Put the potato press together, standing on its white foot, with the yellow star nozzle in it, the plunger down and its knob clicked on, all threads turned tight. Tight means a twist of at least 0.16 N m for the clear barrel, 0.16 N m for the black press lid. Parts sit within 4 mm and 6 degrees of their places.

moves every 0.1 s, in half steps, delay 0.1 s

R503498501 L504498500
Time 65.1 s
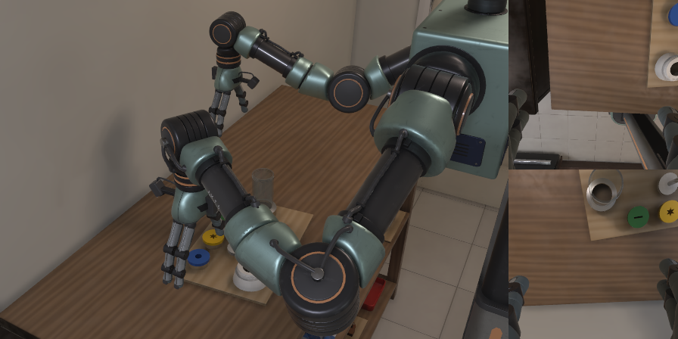C532 R482664576500600500452500412126t500425646i512574647m488574647e553631552 L473660443500600500548500588126t500575645i512426647m488426647e520622383

B500497500
B499489500
R505498502 B499477500
B498464501
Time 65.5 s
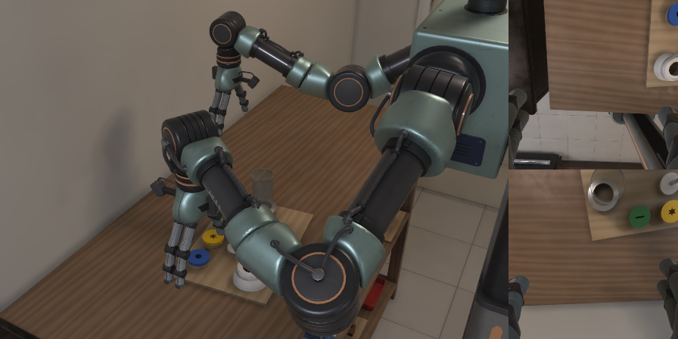C532 R482664578500600500452501412126t500425646i512574647m488574647e554631554 L474661445501600500548499588126t500575645i512426647m488426647e521622384

B497454501
B496444501
B496438501
B497434501
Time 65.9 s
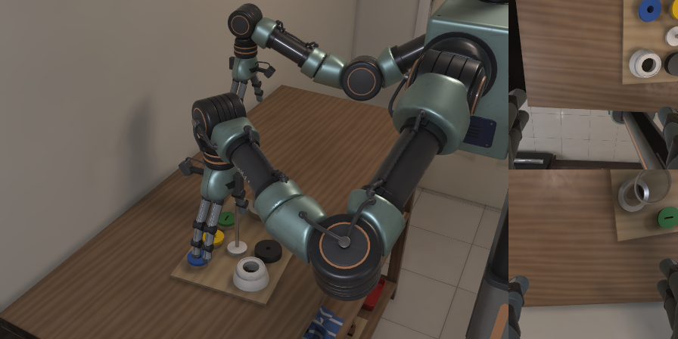C532 R492664593500600500453500412126t500425646i512574647m488574647e564632569 L484660460500600500547500588126t500575645i512426647m488426647e531623399

B497432501
B496431501
B496434501
B496438501
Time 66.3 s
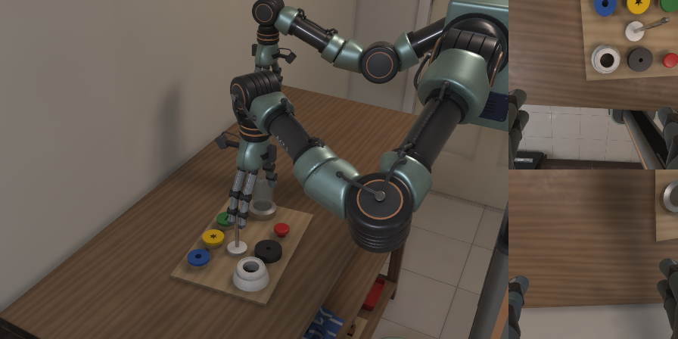C532 R508664619500600500453500412126t500425646i512574647m488574647e578631593 L500660486500600500547500588126t500575645i512426647m488426647e546622423

B497444501
B497453501
B498461501
B499473501
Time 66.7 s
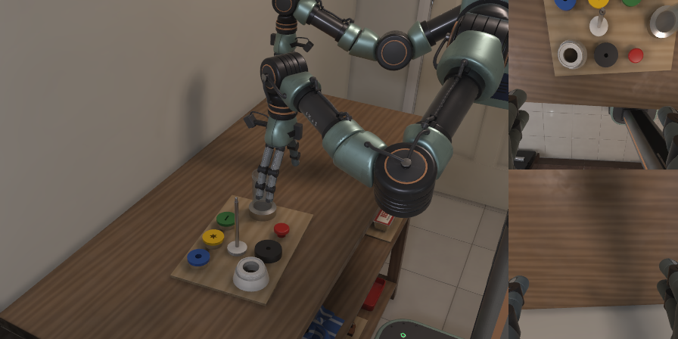C532 R519664637500600500453500412126t500425646i512574647m488574647e590631613 L512660504500600500547500588126t500575645i512426647m488426647e559622443

B499485500
hold
hold
hold
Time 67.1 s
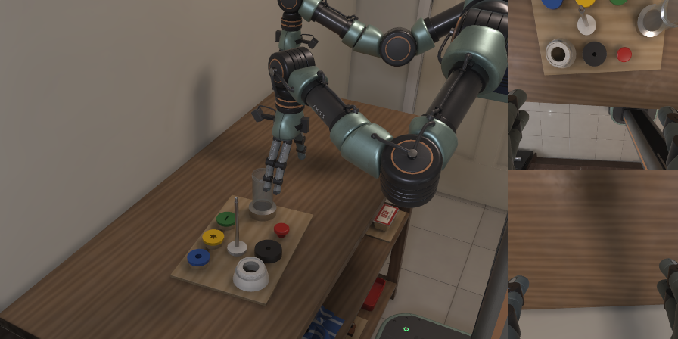C532 R523664644500600500453500412126t500425646i512574647m488574647e594631620 L516660511500600500547500588126t500575645i512426647m488426647e563622450

hold
hold
hold
hold
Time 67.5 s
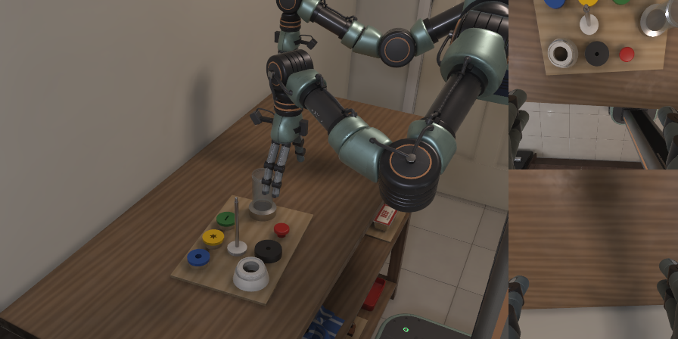C532 R522664642500600500453500412126t500425646i512574647m488574647e594631619 L515660509500600500547500588126t500575645i512426647m488426647e563622449

hold
hold
E501499
E516493
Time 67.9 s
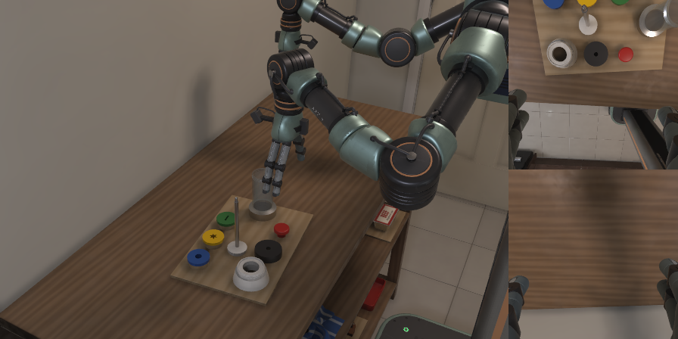C532 R522664643500600500453500412126t500425646i512574647m488574647e594631619 L515660510500600500547500588126t500575645i512426647m488426647e563622449

E545481
R504498505 E579467
E605456
E615452
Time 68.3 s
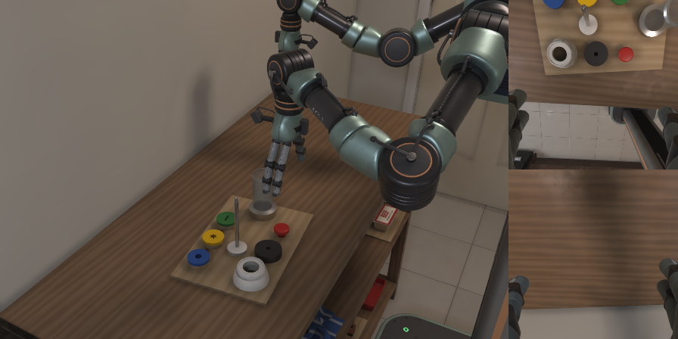C532 R522664643500600500453500412126t500425646i512574647m488574647e594631619 L515660510500600500547500588126t500575645i512426647m488426647e563622449

E604456
E575468
R504498500
hold
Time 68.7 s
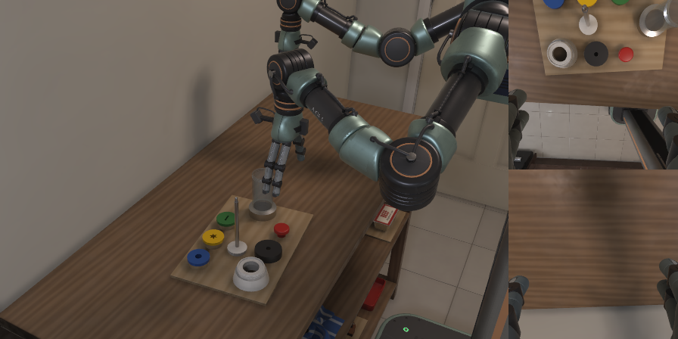C532 R522664643500600500453500412126t500425646i512574647m488574647e594631619 L515660510500600500547500588126t500575645i512426647m488426647e563622449

hold
hold
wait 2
L502500500t500499500i500501500m500501500
L489510504500492500500t500491500i500509500m500509500
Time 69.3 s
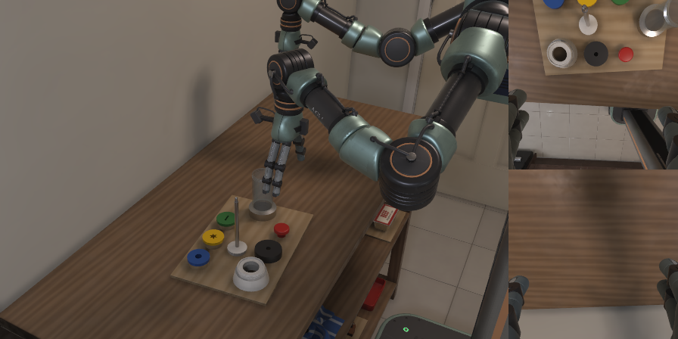C532 R522664643500600500453500412126t500425646i512574647m488574647e594631619 L515660510500600500547500588126t500575645i512426647m488426647e563622449

L476524508502486500500t500488500i500512500m500512500
L468532510504482503500t500489500i500511500m500511500
L464534507502482502500t500491500i500511500m500511500
L466534506502482502500t500493500i500511500m500511500
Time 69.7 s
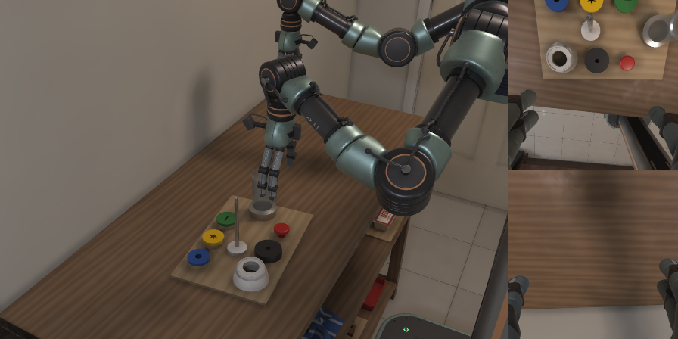C532 R522664643500600500453500412126t500425646i512574647m488574647e594631619 L511665511500600502539499592110t500564646i512437647m488437647e563631455

L466534508502482502500t500494500i500511500m500511500
L466532508504482503500t500494500i500511500m500511500
L466530510504482501500t500494500i500511500m500511500
L464532509502482500500t500493500i500511500m500511500
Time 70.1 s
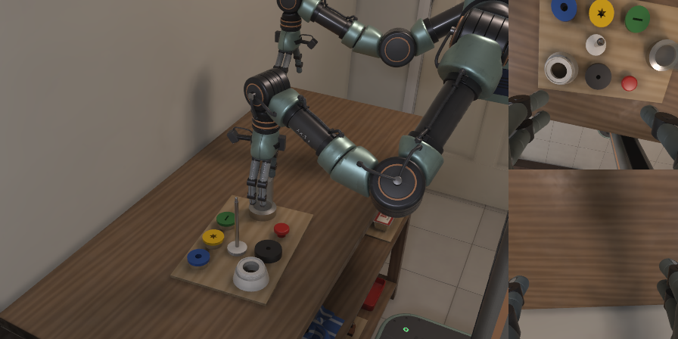C532 R522664643500600500453500412126t500425646i512574647m488574647e594631619 L503672512499600503527497596090t500556646i512449647m488449647e563639464

L463532511502482502500t500492500i500504500m500504500
L463532511502482502500t500491500i500505500m500505500
L463532511500480502500t500491500
L465530512500482500500t500500499
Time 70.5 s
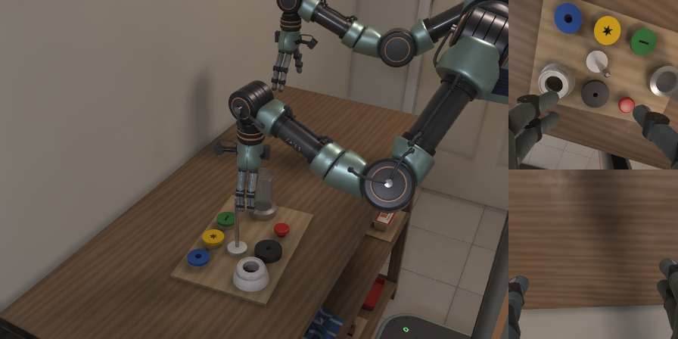C532 R522664643500600500453500412126t500425646i512574647m488574647e594631619 L494680514499600505514495599073t500548646i512458647m488458647e561644473

L467532514500482500500t500487498i500513498m500513498
L467534514498482500500t500497500i500501500m500501500
L466534516498482500500t500487499i500508499m500508499
L468534516498482500500t500502501i500495501m500495501
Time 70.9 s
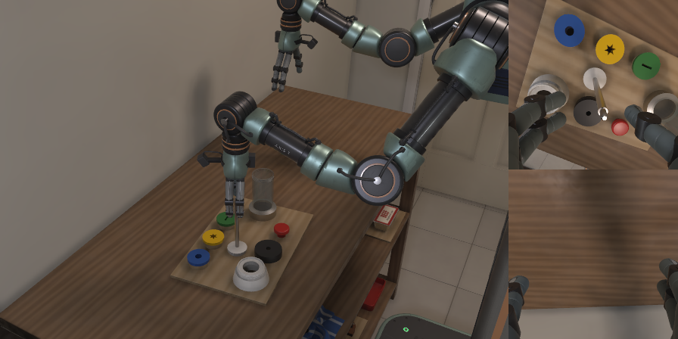C532 R522664643500600500453500412126t500425646i512574647m488574647e594631619 L486687517499600504501496600055t500538645i512466646m488466646e558647483

L472534517498482502500t500502500i500496500m500496500
L474536519496482501500
L474536519496482499500
L474536519498482500500
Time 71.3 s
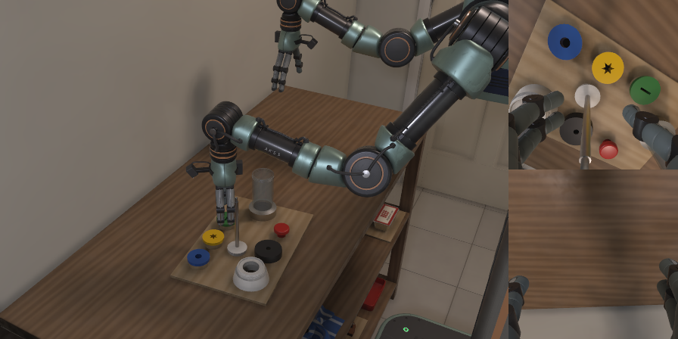C532 R522664643500600500453500412126t500425646i512574647m488574647e594631619 L480695520499600502488498599060t500539645i512462647m488462647e555648493

L474538519498482500500
L478534520498482502500
L483528517498486502500
L492516511498492500500
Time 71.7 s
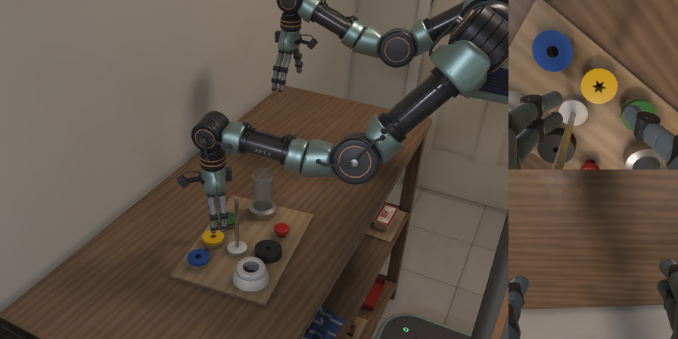C532 R522664643500600500453500412126t500425646i512574647m488574647e594631619 L474703524500600501475499597062t500540645i512461646m488461646e551646502

hold
hold
L502496498500500502500
L502500498
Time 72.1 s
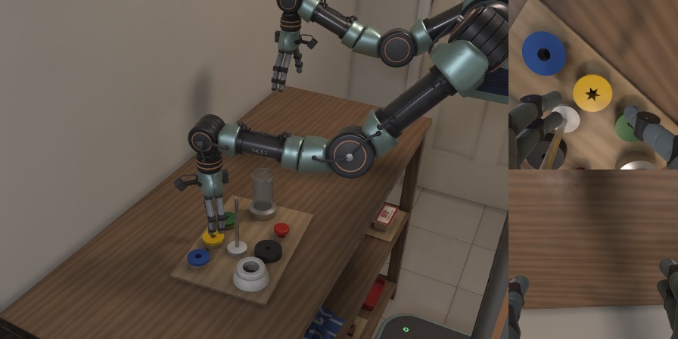C532 R522664643500600500453500412126t500425646i512574647m488574647e594631619 L472706526501600500472500596062t500540645i512461646m488461646e549645505

L504516501
L504532501
L504538501
L504534501
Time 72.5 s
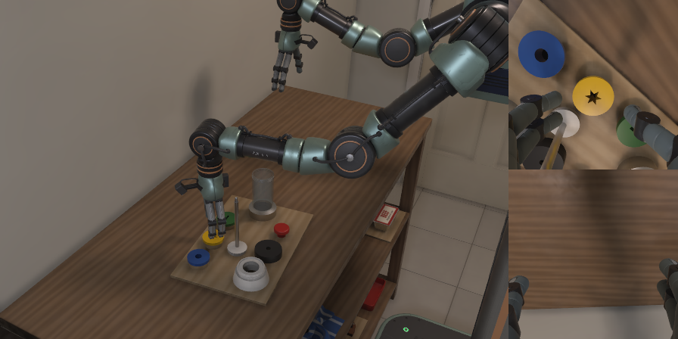C532 R522664643500600500453500412126t500425646i512574647m488574647e594631619 L472709526500600500472500596062t500540645i512461646m488461646e550645505

L504528501500498502500t500495500i500504500m500504500
L504522501t500498500i500502500m500502500
L504512501t500493500i500505500m500505500
Lt500501500i500500501m500500501
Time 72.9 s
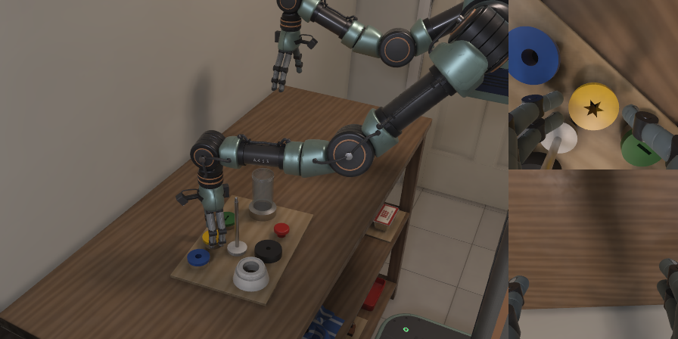C532 R522664643500600500453500412126t500425646i512574647m488574647e594631619 L472716526500600500471500596057t500537645i512463646m488463646e550645507

L504498501i500499500m500499500
hold
Li500499500m500499500
hold
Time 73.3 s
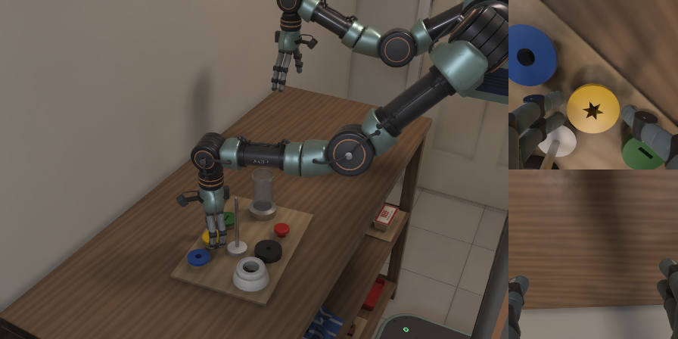C532 R522664643500600500453500412126t500425646i512574647m488574647e594631619 L472717526499600500471500596058t500538645i512463647m488463647e550645507

L504494501
L506494501
L506494501
hold
hold
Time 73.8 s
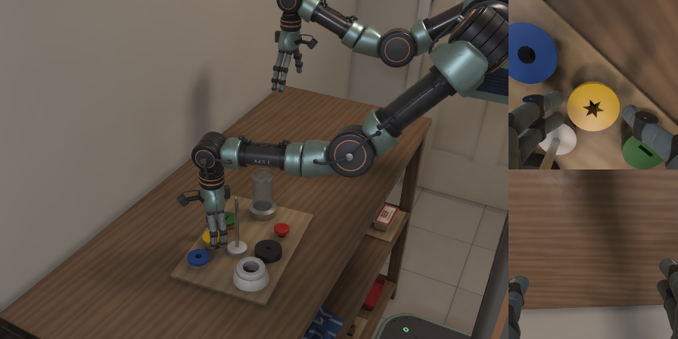C532 R522664643500600500453500412126t500425646i512574647m488574647e594631619 L473717526500600500471500596058t500538645i512463647m488463647e550645507

hold
L502498500t500495500i500505500m500505500
hold
L504498501t500495500i500505500m500505500
L504498501t500495500i500505500m500505500
Lt500495500i500506500m500506500
Lt500501500i500501500m500506500
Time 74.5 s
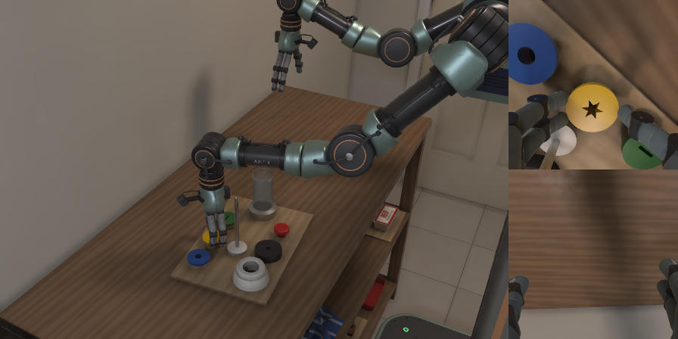C532 R522664643500600500453500412126t500425646i512574647m488574647e594631619 L473717526499600500471500596050t500534645i512467647m488467647e550645507

L504496501t500497499i500502499m500502499
R504488501e497486504 L504488501t500493499i500505499m500504499e495486503
R504472501e497470504 L504472501t500488497i500507498m500506498e495468503
R504454501e497454504 L502452500e495454503
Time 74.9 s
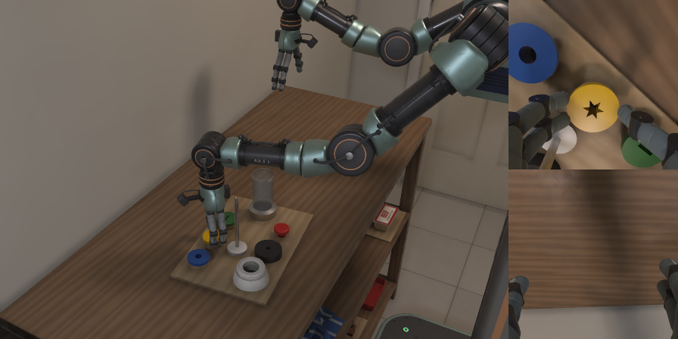C532 R522663643500600500453500412126t500425646i512574647m488574647e594631619 L473716526500600500471500596047t500533645i512468647m488469647e550645507

R504448501e497450504 L504444499t500489497i500508498m500508498e495450503
R504448501e497448504 L504446499e495450503
R504458501e499454504 L504458501t500490498e495450505
R504474501e499468504 L504474501t500493499i500507499m500507499e495462507
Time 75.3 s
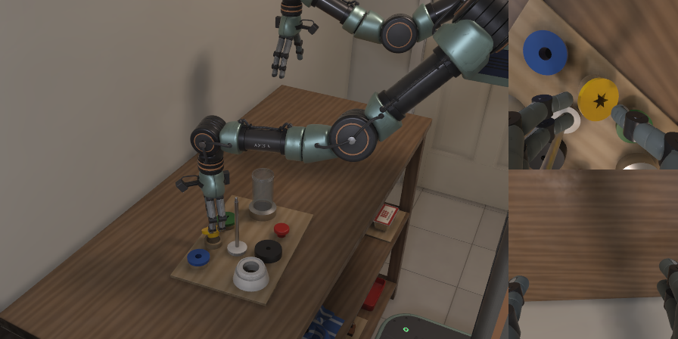C532 R522652643500600500453500412126t500425646i512574647m488574647e594622619 L473705526499600500471500596033t500524643i512474645m488475645e550636506

Lt500495500i500506500m500505500
Lt500500503i500502502m500502502
Lt500500503i500501502m500501502
Lt500499502i500502501m500502501
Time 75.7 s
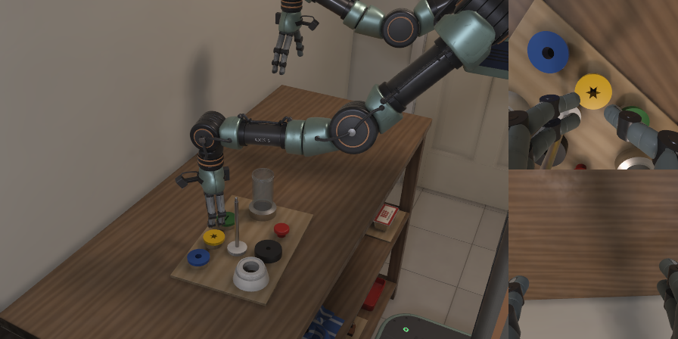C532 R522650643500600500453500412126t500425646i512574647m488574647e594618619 L473703526500600500471500596023t500520643i512479645m488480645e550631507

Lt500496500i500504500m500505500
L504496501t500495500i500505500m500505500
L504492501t500495500i500505500m500505500
L503478496500494500500t500495500i500505500m500505500
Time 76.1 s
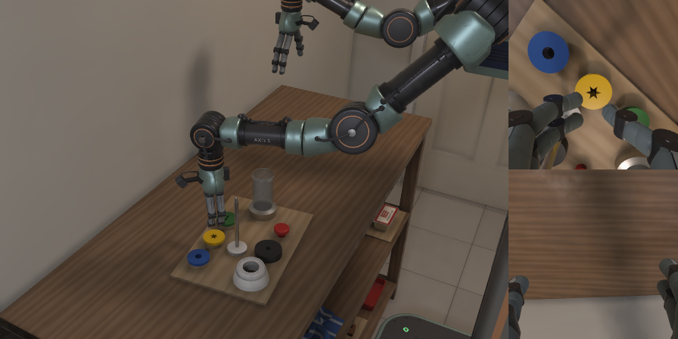C532 R522650643500600500453500412126t500425646i512574647m488574647e594618619 L473703526500600500471500596017t500517645i512482646m488483647e550632507

L503462486500486498500t500495500i500505500m500505500
L509454463500476500500t500495500i500505500m500505500
L521456443500470500500t500495500i500505500m500505500
L535472425500466500500t500495500i500505500m500505500
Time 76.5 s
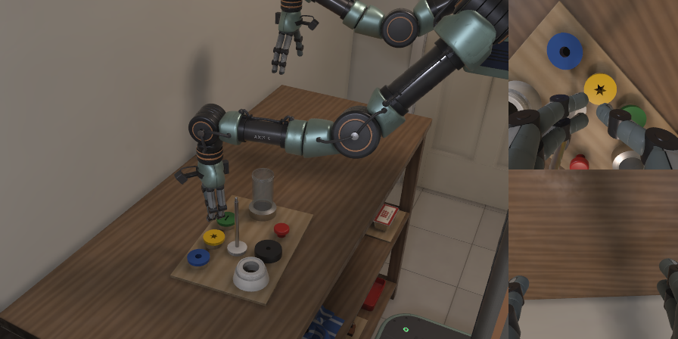C532 R522650643500600500453500412126t500425646i512574647m488574647e594618619 L474696521500600499460500592006t500511646i512488647m488489647e551632503

L546490421502466500500t500495500i500505500m500505500
L557510423500464500500t500496500i500505500m500505500
L563522435500466500500i500505500m500504500
L567532446500466500500t500496499i500503499m500503499
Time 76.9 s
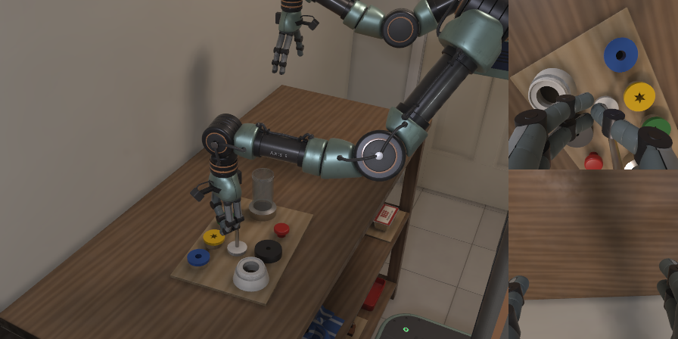C532 R522650643500600500453500412126t500425646i512574647m488574647e594618619 L481695507500600500441500581000t500506646i512492647m488493647e559635485

L566538453500468500500t500492497i500505498m500506498
L553534465500474500500t500492496i500505497m500506497
L539526475500482500500t500495497i500503498m500504498
L523512488500490500500t500499500i500501500m500502500
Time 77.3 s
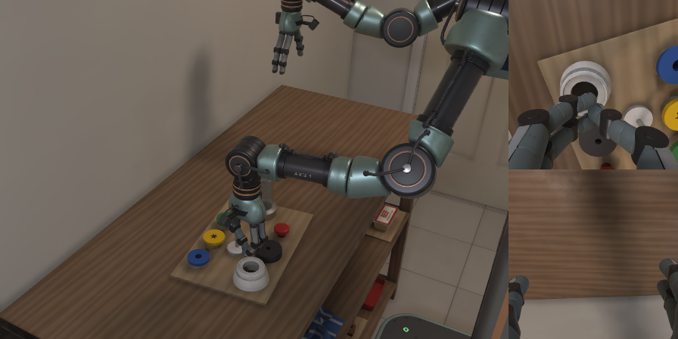C532 R522650643500600500453500412126t500425646i512574647m488574647e594618619 L495703496499600500423500564000t500503645i512495646m488496646e570636472

Lt500499499i500501500m500502499
Lt500498499
Lt500499499m500502499
Lt500498499
